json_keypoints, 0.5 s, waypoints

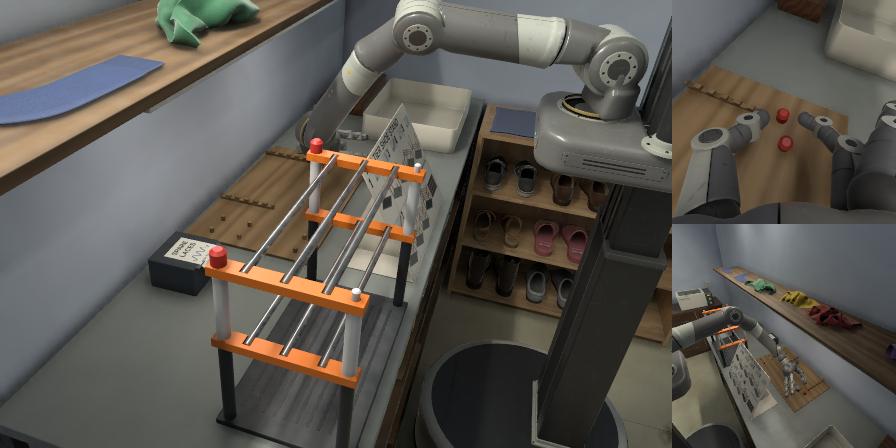R 725 -222 75, 17 -80 -57, -95 -28 11, 38, tips 0 -32 176, 30 124 157, 0 30 178, -30 125 157. Base. Camera 262 1267 820, 22 -81 -54, -95 -30 5
{"arm": {"points": [704.0, -124.9, 143.0, 752.3, -213.4, 71.7, 696.9, -229.6, 78.0], "thumb": [0.0, -31.7, 175.6], "index": [30.3, 124.4, 157.3], "middle": [0.0, 29.6, 177.8], "ring": [-30.3, 124.6, 156.7]}, "base": [0.0, 0.0, 0.000]}

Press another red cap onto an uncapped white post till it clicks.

{"arm": {"points": [687.3, -141.0, 126.6, 749.2, -220.2, 55.0, 697.1, -245.2, 61.2], "thumb": [0.0, -32.1, 175.5], "index": [30.3, 123.5, 157.7], "middle": [0.0, 29.2, 177.8], "ring": [-30.3, 124.7, 156.7]}, "base": [-0.1, 0.0, 0.000]}
